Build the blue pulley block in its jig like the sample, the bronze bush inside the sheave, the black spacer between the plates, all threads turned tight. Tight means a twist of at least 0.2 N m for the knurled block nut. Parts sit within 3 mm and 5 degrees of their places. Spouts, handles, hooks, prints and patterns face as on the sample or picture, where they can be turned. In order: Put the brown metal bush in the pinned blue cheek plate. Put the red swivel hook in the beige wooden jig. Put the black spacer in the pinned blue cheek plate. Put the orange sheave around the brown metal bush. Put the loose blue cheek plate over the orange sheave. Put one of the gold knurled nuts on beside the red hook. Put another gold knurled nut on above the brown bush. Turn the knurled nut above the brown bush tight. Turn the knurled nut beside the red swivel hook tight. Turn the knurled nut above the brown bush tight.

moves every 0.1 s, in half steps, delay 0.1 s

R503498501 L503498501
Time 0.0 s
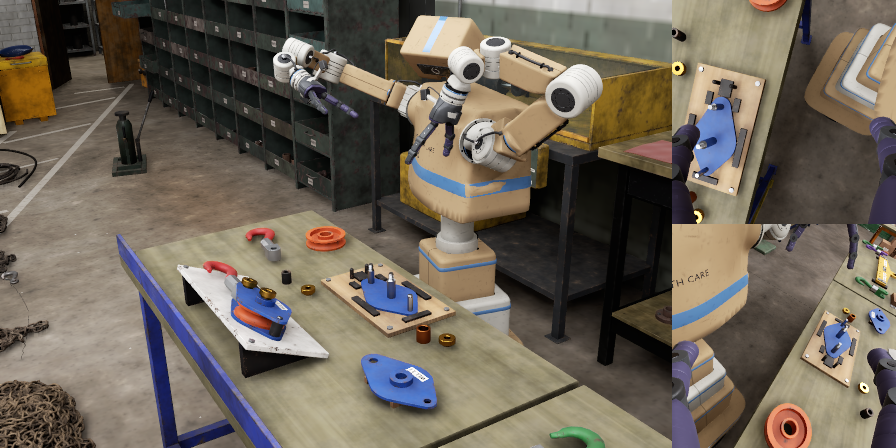C522 R495618740564544437444472422126t500426646i500574647e489602831 L549630671467593517569511572126t500575646i500426647e621586632

R503494501 L503494501
R503486503e500490492 L503486503e504484507
R503472503e498478488 L503472503e507468510
R503460503e498464486 L503460503e509454510
R503450503e500454485 L503450501e507448510
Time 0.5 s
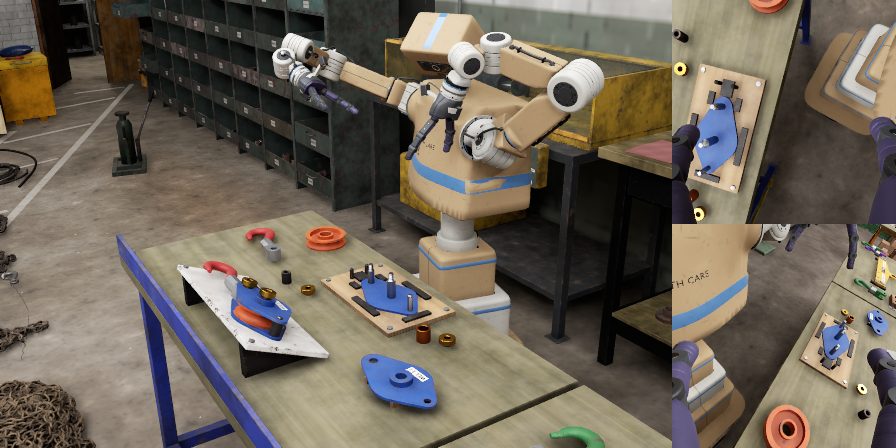C522 R495614740564544437444472422126t500426646i500574647e489600830 L549626671467593517569511572126t500575646i500426647e622583634

R503442501e503446484 L503442501e507444515
R503448501e504450486 L501446502e504448511
R503454501e503454489 L501454502e502452508
R503456501e501456489 L501456502e502454506
R503456501e501456491 L503456501e503454503
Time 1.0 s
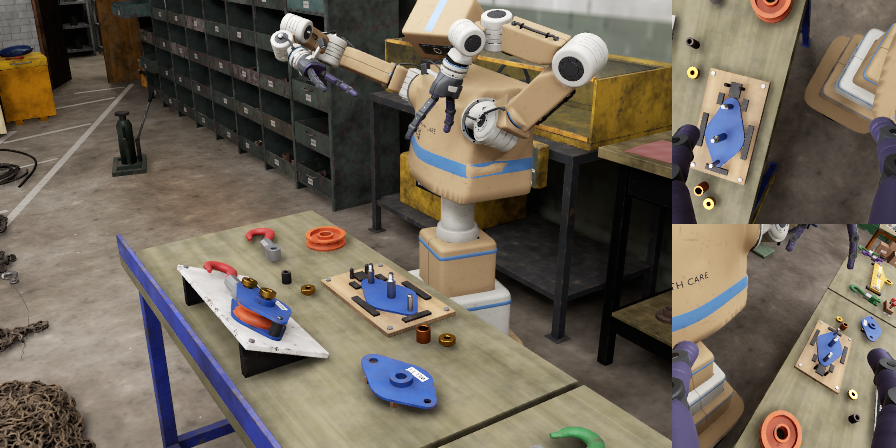C522 R495602740565544437444472422126t500426646i500574647e490588827 L549613671467593517569511572126t500575646i500426647e624570636

R503458503e500458494 L503458503e501454504
R503454503e501454491 L503454503e501452504
R503454503e501454491 L501452504e501452504
R503458501e500456492 L501456502e501454502
R503456501e501454491 L501456502e501452504
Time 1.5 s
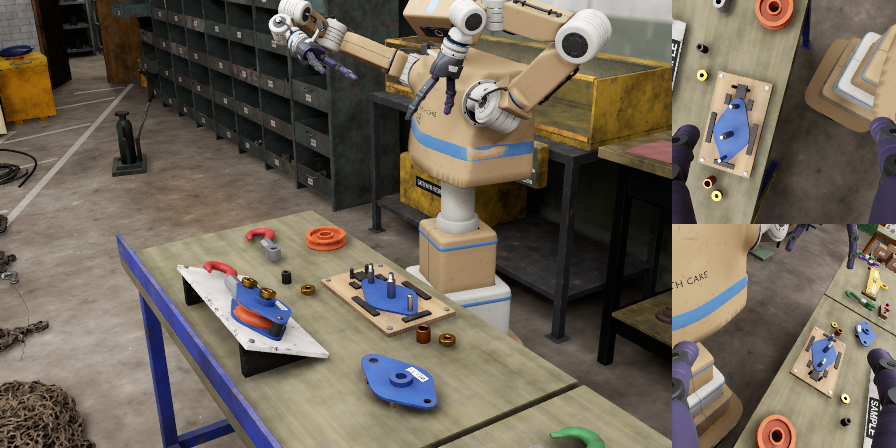C522 R495591740564544437444472422126t500426646i500574647e490577825 L549602671467593517569511572126t500575646i500426647e625558637

R503456503e501454491 L503456501e501452504
R503454503e502454493 L503454503e501454504
R503456503e500456494 L503456503e501454504
R503456503e501456491 L503456501e501454504
R503458503e501458489 L503456501e501454504
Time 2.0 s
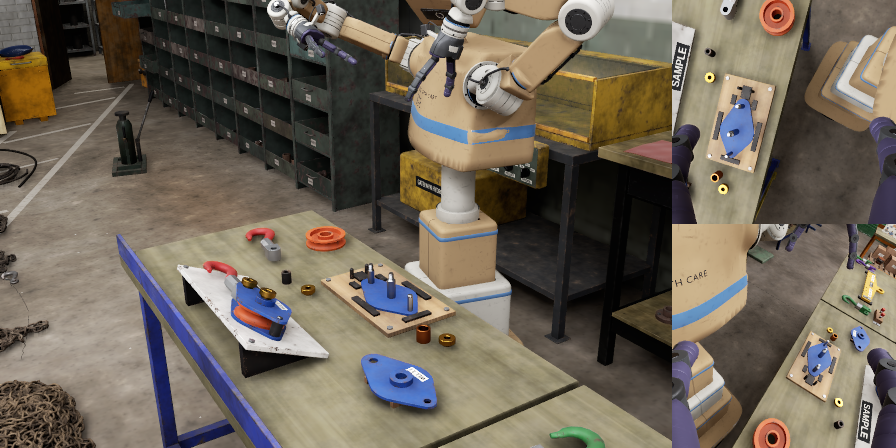C522 R495581740565544437444472422126t500426646i500574647e490566824 L549592671467593517569511572126t500575646i500426647e626547638

R503462501e497462490 L501460502e500456500
R503474501e496474493 L501474504e499464498
Re498486492
hold
hold
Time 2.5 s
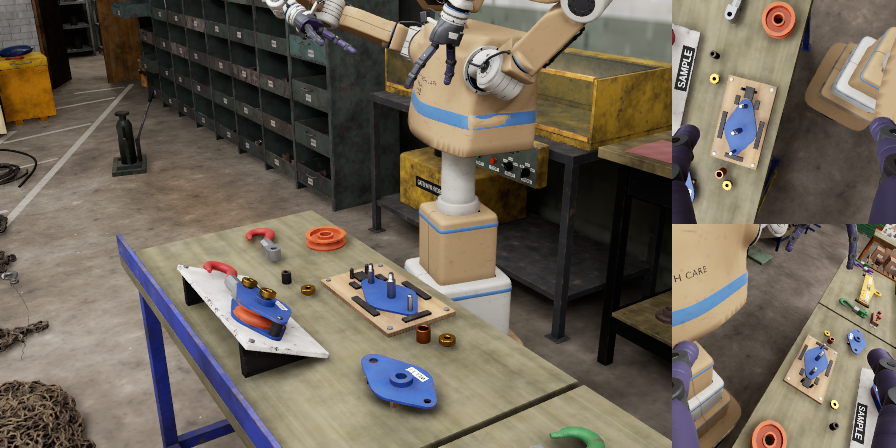C522 R495574740565544437444472422126t500426646i500574647e489558822 L548585671467593517569511572126t500575646i500426647e627537638

R505496503
hold
hold
L503496501 B502506504
B505517510
B509531518
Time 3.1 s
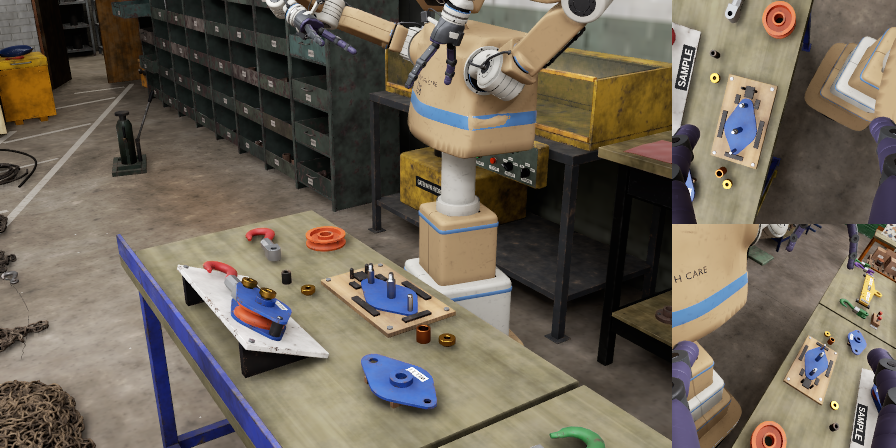C522 R495573739565544438444471422126t500426646i500574647e489558821 L549585670467593516568511572126t500575646i500426647e627538638

B513543526
B516553532
B518559536
B518563538
B518562537
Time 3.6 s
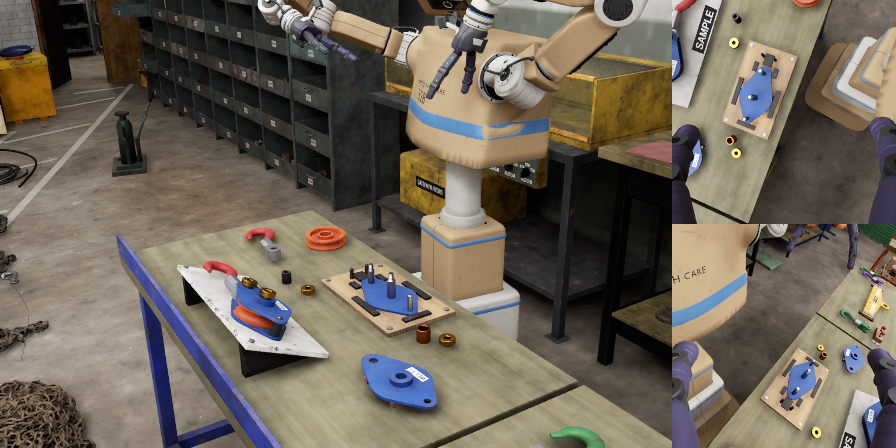C522 R496574703571544445453472416126t500426646i500574647e483558788 L557585640466593514561511579126t500575646i500426647e637538619

B517560536
B515551531
B512542525
B509530518
B505516510
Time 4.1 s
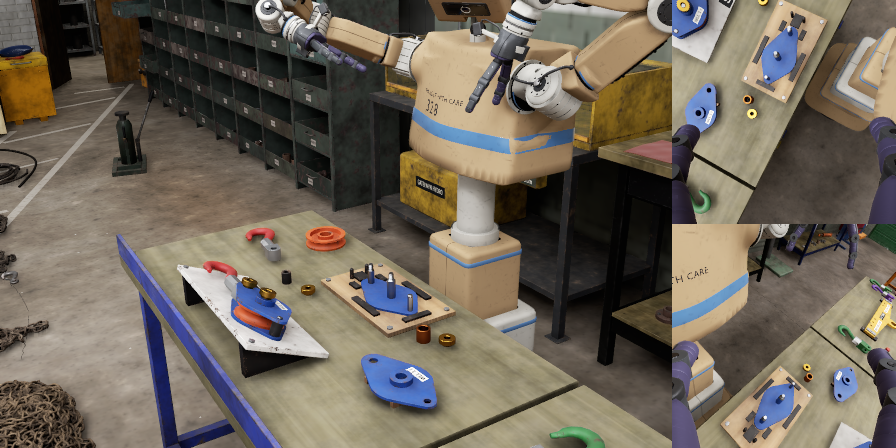C522 R503573666577544453462472412126t500426646i500574647e479558749 L570585610464593510552511585126t500575646i500426647e653538598

hold
hold
hold
hold
hold
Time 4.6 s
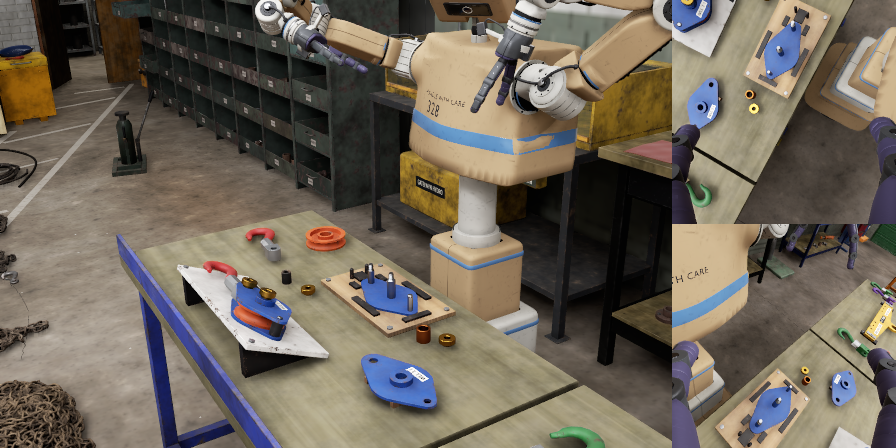C522 R503573665577544454463472411126t500426646i500574647e479558743 L571585609464593509551511585126t500575646i500426647e655538595

hold
hold
hold
R493512513500504500500t500507500i500493500 L499504503506492500500t500493500i500507500
R484528522502510499500t500512500i500488500e481536539 L497512497515480500500t500488500i500512500
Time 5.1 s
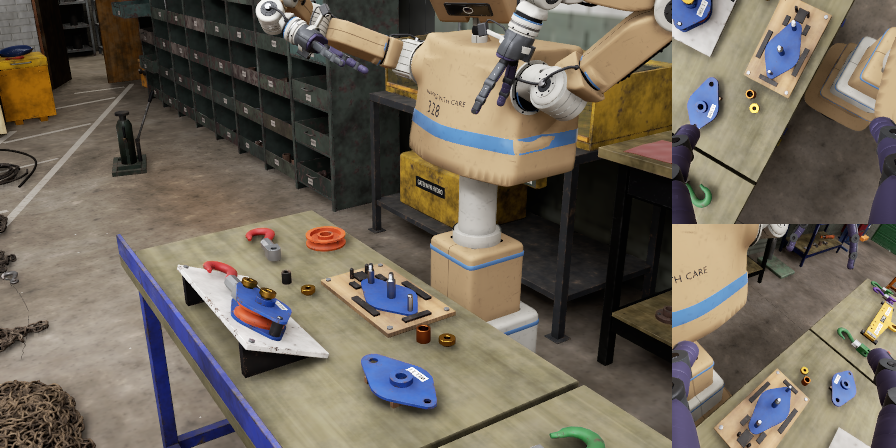C522 R503573664577544454463472411126t500426646i500573647e479558742 L571585609464593509550511586126t500574646i500426647e655538595

R468556537505520496500t500511500i500489500e473558582 L493528490532458501500t500489500i500512500
R455576552507528496500t500509499i500490499e476572604 L491540486544440501500t500491500i500511500
R444596563509534495500t500506500i500489500e484584610 L488552483558424499500t500493500i500511500
R442598564509536495500t500505500i500489500e496578602 L488558481561420496500t500495500i500511500
R447592558509534495500t500506500i500488500 L490554480560424492500t500495500i500511500
